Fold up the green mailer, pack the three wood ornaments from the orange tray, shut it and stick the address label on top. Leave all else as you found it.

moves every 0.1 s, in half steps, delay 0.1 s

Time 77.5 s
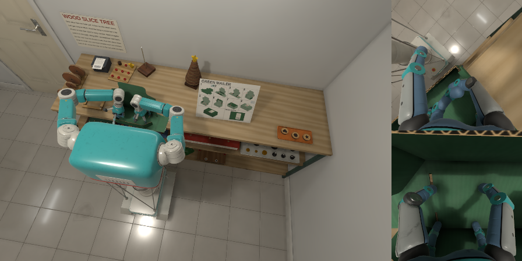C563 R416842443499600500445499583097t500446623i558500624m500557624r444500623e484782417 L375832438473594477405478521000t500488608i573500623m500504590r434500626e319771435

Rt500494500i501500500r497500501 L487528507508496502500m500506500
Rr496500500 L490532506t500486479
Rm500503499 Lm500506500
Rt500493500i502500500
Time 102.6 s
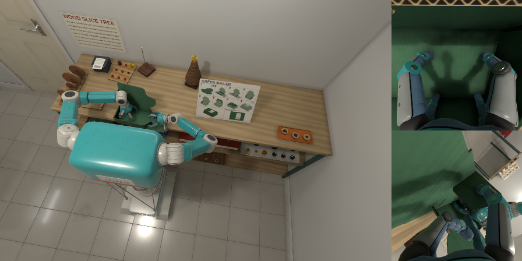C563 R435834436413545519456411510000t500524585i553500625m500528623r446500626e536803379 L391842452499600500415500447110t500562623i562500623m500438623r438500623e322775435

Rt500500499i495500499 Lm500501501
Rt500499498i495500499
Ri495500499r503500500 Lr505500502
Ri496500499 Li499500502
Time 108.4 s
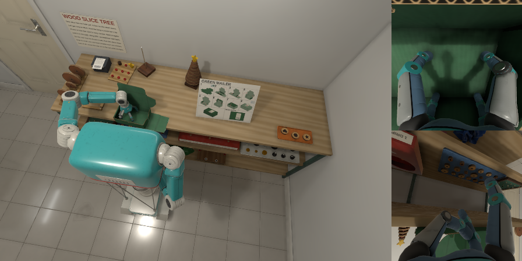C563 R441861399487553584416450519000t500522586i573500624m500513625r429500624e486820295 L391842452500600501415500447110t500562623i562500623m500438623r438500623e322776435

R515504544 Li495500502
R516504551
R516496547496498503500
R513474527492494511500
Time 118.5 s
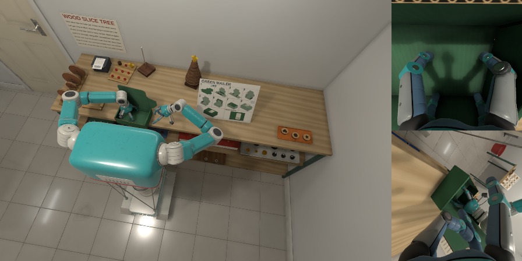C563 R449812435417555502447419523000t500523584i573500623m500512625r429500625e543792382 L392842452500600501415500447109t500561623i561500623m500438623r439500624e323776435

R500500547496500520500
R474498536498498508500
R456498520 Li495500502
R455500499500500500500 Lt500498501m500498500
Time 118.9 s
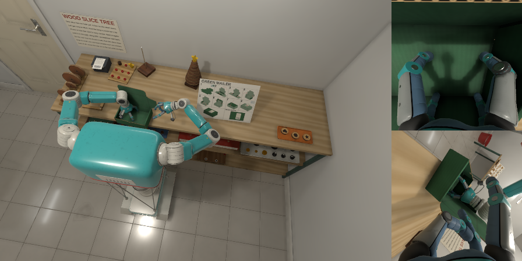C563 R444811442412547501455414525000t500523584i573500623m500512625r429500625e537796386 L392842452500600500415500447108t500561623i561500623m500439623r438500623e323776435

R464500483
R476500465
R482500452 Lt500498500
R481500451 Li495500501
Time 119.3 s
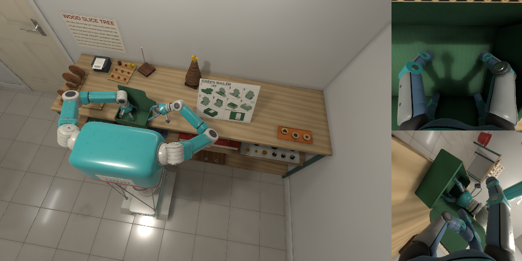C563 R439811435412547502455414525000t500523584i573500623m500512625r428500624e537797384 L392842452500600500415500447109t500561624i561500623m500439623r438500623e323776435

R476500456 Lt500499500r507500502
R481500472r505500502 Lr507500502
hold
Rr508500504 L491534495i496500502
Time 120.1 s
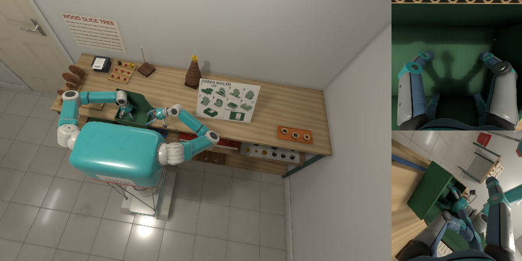C563 R434812428412547503455414525000t500523584i573500623m500512625r421500621e537798383 L392842452500600500415500447109t500561623i561500623m500439624r438500623e323776435

R444498500
R443498517 Li497500501
R453500534r505500502
R460500545r506500503 Lt500501500
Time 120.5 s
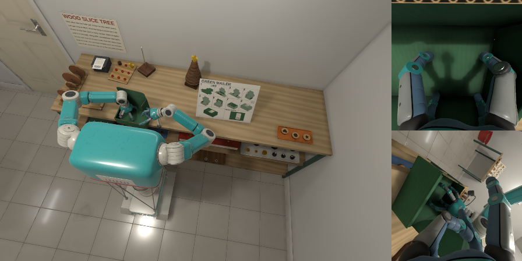C563 R424811430412547504455414526000t500523584i573500623m500512625r427500624e530800389 L392842452500600500415500447109t500561624i561500623m500438623r438500623e323776435

R474498554r505500502 Lm500497499
R487498554r502500501
R495498538
R497498514
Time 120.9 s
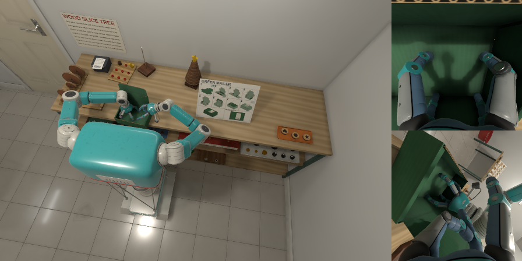C563 R420811439412547503455414525000t500523584i573500623m500512625r435500628e524799395 L392842452500600500415500447110t500561623i561500623m500437623r438500623e323776435

R493500478 Li497500501m500499499
R492500443r497500499
R506496424e536502467 Lt500502499i498500501
R518492423 Lm500499500
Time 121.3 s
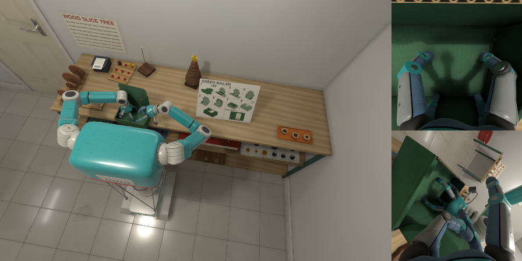C563 R421811427412547503455414525000t500523584i573500623m500512625r433500627e528800391 L392842452500600501415500447110t500561623i561500623m500438623r438500623e323776435

R516494452 Li498500502m500499500
R505498482
Lt500501500
Lm500499500
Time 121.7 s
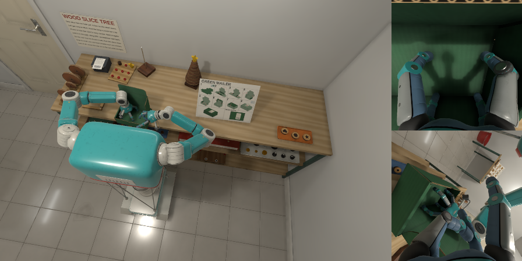C563 R423810423412547503455414525000t500523584i573500623m500512625r433500627e532800387 L392842452500600501415501447111t500562622i562500623m500438623r439500623e322776435

Lt500501501
hold
hold
R507492488 L491534513497496501500
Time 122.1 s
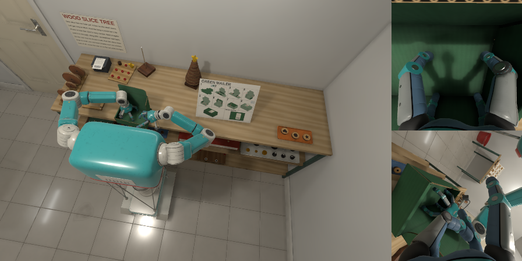C563 R423810423412547503455414525000t500523584i573500623m500512625r433500627e532800387 L392842452500600501415500447110t500562623i561500623m500438623r439500623e323776435

R514486473498498499500 L491534534498494499500
R520484470 L492534550500492500500r505500502
R525484475 L492534557498492499500
R528484477500500500500 L491536556498492499500t500499500
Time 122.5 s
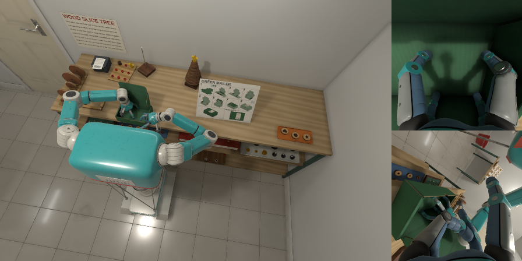C563 R428807415412547502455414525000t500523584i573500623m500512625r433500627e537798383 L392842461500600501418500443110t500563623i564500623m500440624r441500623e325775435

R531484476 L491536556497492501500t500498500i495500501r503500501
R532482478 L490536558497492501500i494500501m500496499r502500501
R530484482 L488536552497492501500r501500501
R519490490 L488530535i493500502
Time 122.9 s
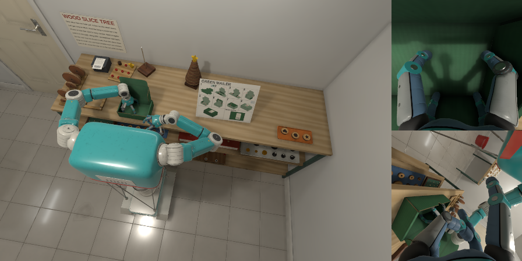C563 R434803410412547502455414525000t500523584i573500623m500512625r433500627e544794377 L392842470500600501420501440110t500563623i564500623m500440623r441500623e329775437

L492522516t500497501r500500502
R499498506 L496500503i492500502m500495499
L502480496t500497501r499500501
L506476494t500499500i493500501m500495499
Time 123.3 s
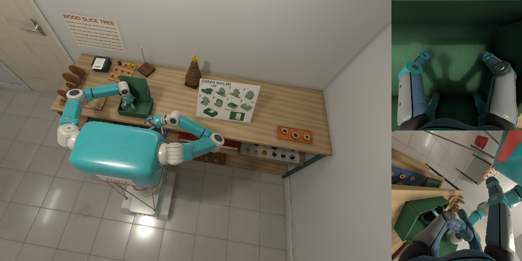C563 R435803410412547502455414525000t500523584i573500623m500512625r433500627e545794377 L392841471499600500421499439110t500561624i558500624m500437623r440500625e329774437

R500498496 Lt500501500i501500500m500499500r498500499
Li504500499m500502501
Li505500499
L500498500
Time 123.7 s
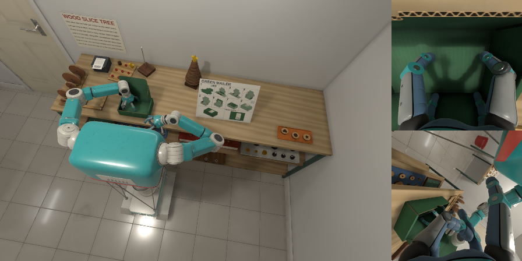C563 R435803410412547502455414525000t500523584i573500623m500512625r433500627e545794376 L392839471499600500421499439111t500561624i560500624m500437623r439500624e329773437

hold
R500498496 Lm500501500
R498498495
hold
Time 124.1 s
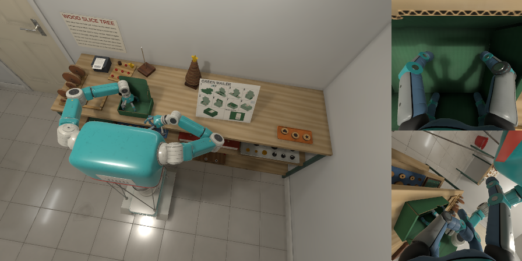C563 R435803409412547502455414525000t500523584i573500623m500512625r433500627e545794376 L392839471499600500421499439110t500562624i561500623m500438624r438500624e329773437

hold
hold
R516498508 L508470489t500494500i494500500m500505500r505500500
R530498516 L517442477t500488500i489500500m500511500r511500500
R535498519 L514426473i489500500m500511500r511500500
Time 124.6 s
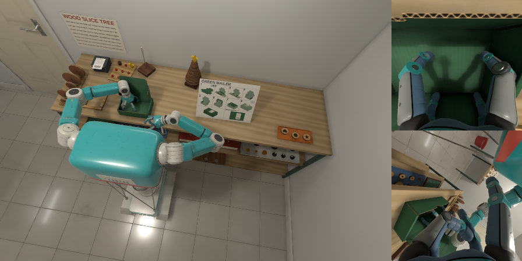C563 R438803411412547502455414525000t500523584i573500623m500512625r433500627e547792375 L394833469500600500421500439099t500556624i556500623m500443624r443500624e329771438

R534500521 L504424471t500493500i489500500m500511500r511500500
R533500520 L496426464500498500500t500496500i489500500m500511500r511500500e480460503
R534500521 L490432451t500496500i496500500m500504500r504500500
R535498519 L483444434500496500500t500495500i495500500m500504500r504500500
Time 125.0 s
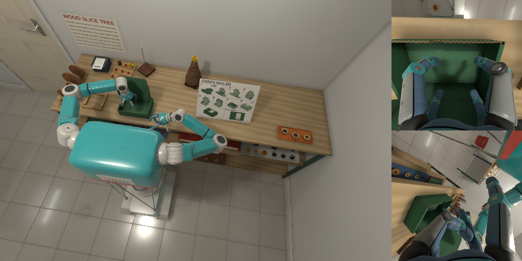C563 R444803415412547502455415525000t500523584i573500623m500512625r433500627e549790372 L394819462500600500421500438081t500549624i545500623m500455624r455500624e325763439

R533498520 L475454419500494500500t500501500i499500500m500501500r501500500
R533498520 L471460410500494500500t500496499i486500498m500514498r514500498
R533498520 L472462408498494499500t500498500i498500500m500503500r503500500
R534498521 L470462407498494499500t500496500
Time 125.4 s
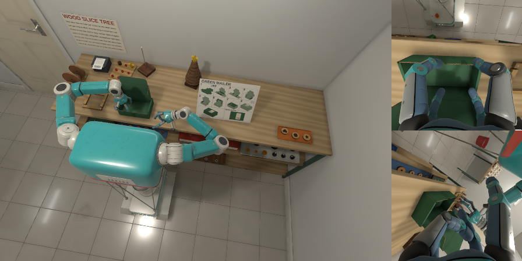C563 R453804420412547502455415525000t500523584i573500623m500512625r433500627e551789370 L389809442500600500424500435068t500544623i537500623m500462623r463500623e316759436

R532500517 L473464413500494500500t500497500r496500500
R519500510 L483478446m500498500
R505498503
hold
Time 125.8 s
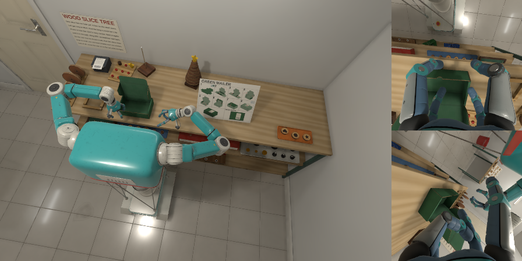C563 R457804423412547502454415525000t500523584i573500623m500512625r433500627e552788369 L385804430500600501426501433069t500542623i541500623m500459623r459500623e313757434

hold
hold
hold
B499500498
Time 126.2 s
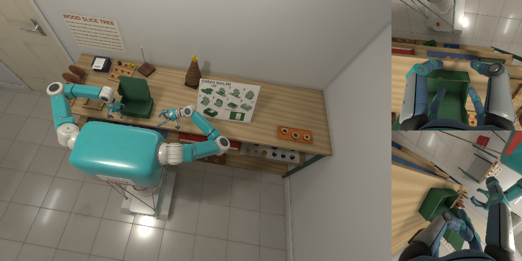C563 R457804423412547502454415525000t500523584i573500623m500512625r433500627e552788369 L385804431500600500426500433069t500541623i541500623m500459623r459500623e313757434

B497500491
B493500481
B489500470
R501496494 B485499461
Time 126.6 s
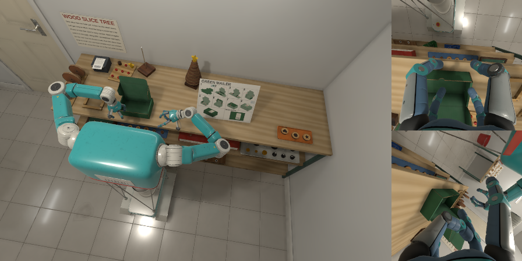C563 R459804419412547506456415527000t500523584i573500623m500512625r433500627e552788360 L388804429500600500423500436069t500541623i541500623m500459623r459500623e316757436

B482498452
L501498498 B479497442
B477497431
R501498498 L501498498 B474496419
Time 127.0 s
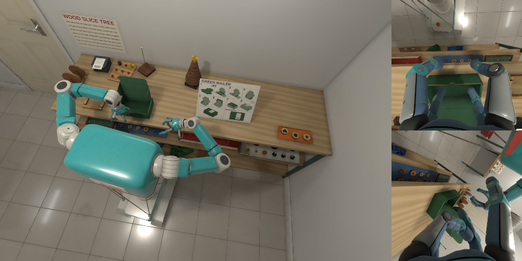C563 R465804404414547517459415533000t500523584i573500623m500512625r433500627e550788334 L396804423500600500416500446069t500541623i541500623m500459623r459500623e325757439

B472495408
R501498498 B470494399
L502498501 B469493393
B470492392
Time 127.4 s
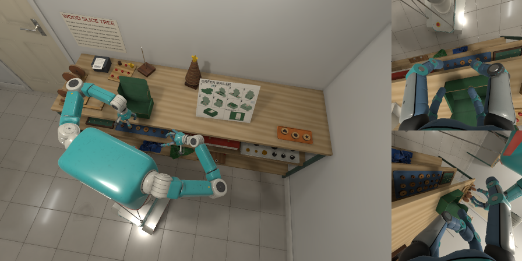C563 R472804380419547534467415540000t500523584i573500623m500512625r433500627e540788294 L408804414500600500406500465069t500541623i541500623m500459623r459500623e342757444

R500498500 L500498500 B471490392
B471489391
R500498500502502501500 B472487393
B474485397
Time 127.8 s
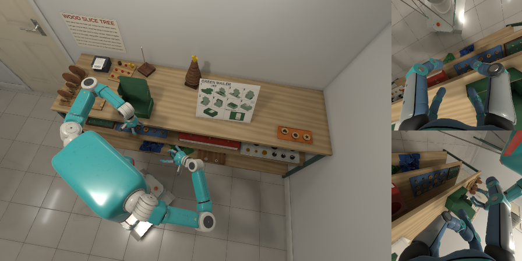C563 R474804354429547553478414546000t500523584i573500623m500512625r433500627e520788254 L419804401500600500401500487069t500541623i541500623m500459623r459500623e363757446

R500498500500500500500 B477484402
B478483406
B480482413
B483480422
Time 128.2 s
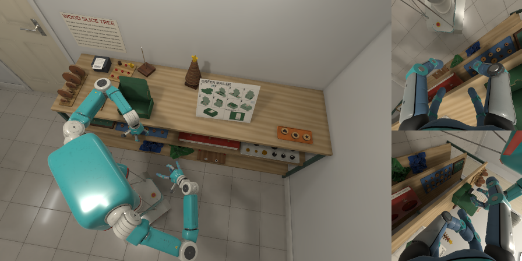C563 R472804333440547565487414550000t500523584i573500623m500512625r433500627e499788227 L427804390500600500400500506069t500541623i541500623m500459623r459500623e380757444

B486479430
B489478439
B492476450
R499498502 L497498501 B495475464
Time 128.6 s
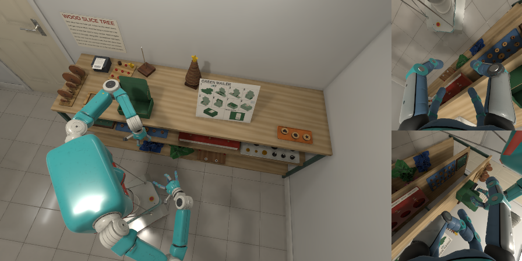C563 R470804321449547572493414551000t500523584i573500623m500512625r433500627e484788212 L433804383500600500402500518069t500541623i541500623m500459623r459500623e392757443

B499474480
R501498503 B505473489
B511472498
B517472508
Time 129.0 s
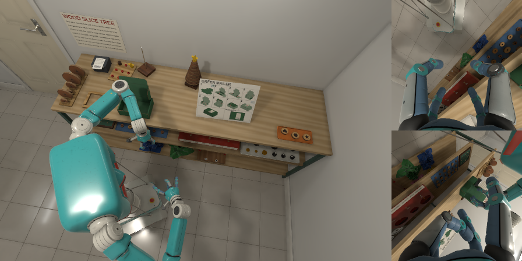C563 R474804315455547576497414551000t500523584i573500623m500512625r433500627e478788206 L441804380500600500403500526069t500541623i541500623m500459623r459500623e406757443

R501498503500498500500 B522472508
B527472504
B533472500
B539472496
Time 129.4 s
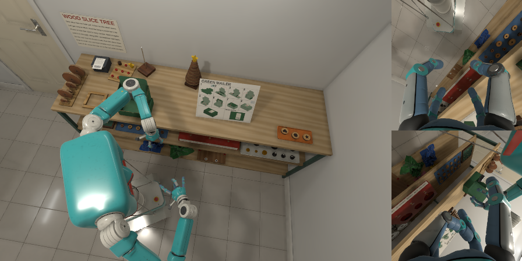C563 R487804317458547578499414551000t500523584i573500623m500512625r433500627e485788208 L458804383501600500405501532069t500541623i541500623m500459623r459500623e423757448

B544472493
B549472490
B553472488
B557472486
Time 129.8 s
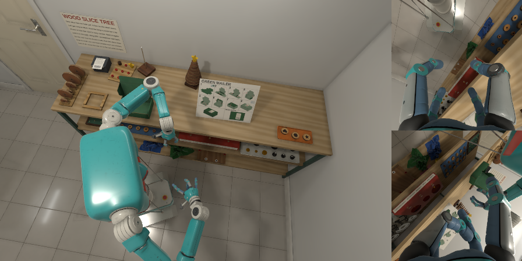C563 R506804317465547581504414551000t500523584i573500623m500512625r433500627e496788208 L482804385500600500408500539069t500541623i541500623m500459623r459500623e456757453

R500498500 B561471483
B565471482
B567471480
B569471478
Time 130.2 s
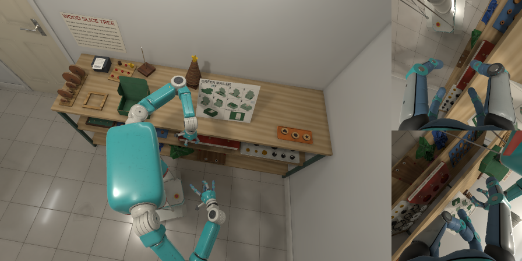C563 R532804314474547584510414551000t500523584i573500623m500512625r433500627e510788207 L517804385500600500413500550069t500541623i541500623m500459623r459500623e499757455

B570470478
B572470477
B573470476
B572469475
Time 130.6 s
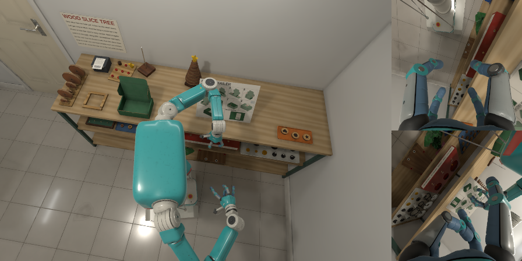C563 R566804306487547587517414549000t500523584i573500623m500512625r433500627e525788205 L561804379500600500422500562069t500541623i541500623m500459623r459500623e547757452

B571469477
B571469479
B570468479
B567468478
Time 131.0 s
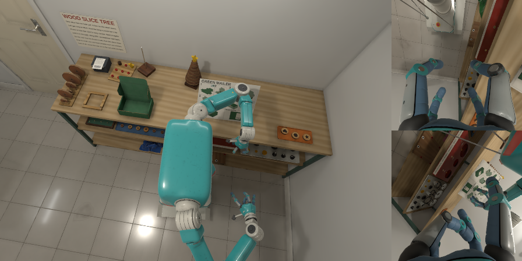C563 R594804296499547588523414546000t500523584i573500623m500512625r433500627e540788200 L599804368500600500430500572069t500541623i541500623m500459623r459500623e594757442

B566467481
B562467483
B559467485
B555466487
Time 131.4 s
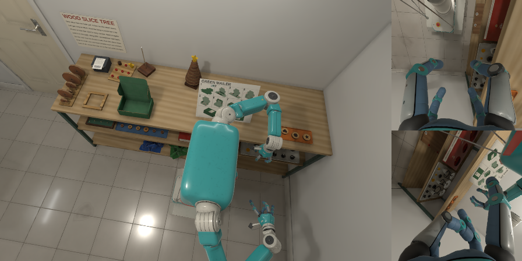C563 R617804284509547588529414543000t500523584i573500623m500512625r433500627e553788194 L630804355500600500439500579069t500541623i541500623m500459623r459500623e636757428

B551466490
B549465493
B544465496
B540464498
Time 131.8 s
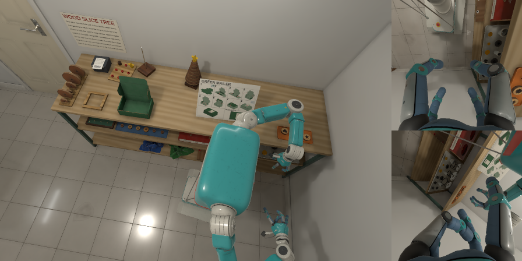C563 R633804273516547587532414540000t500523584i573500623m500512625r433500627e562788189 L652804343500600500446500584069t500541623i541500623m500459623r459500623e665757415

B536464501
B531463505
B525463508
B520463512
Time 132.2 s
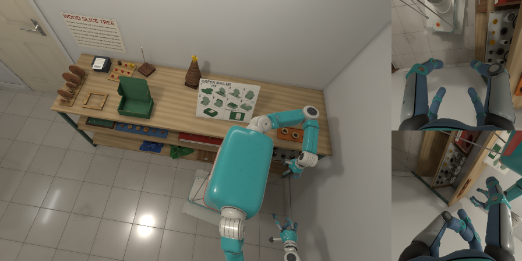C563 R641804267520547586534414539000t500523584i573500623m500512625r433500627e566788186 L663804336500600500450500587069t500541623i541500623m500459623r459500623e682757406

B516462516
hold
hold
hold
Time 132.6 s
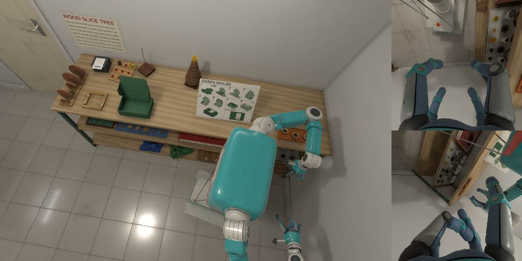C563 R644804269517547587532414540000t500523584i573500623m500512625r433500627e574788185 L664804339500600500447500585069t500541623i541500623m500459623r459500623e681757409

hold
hold
hold
hold
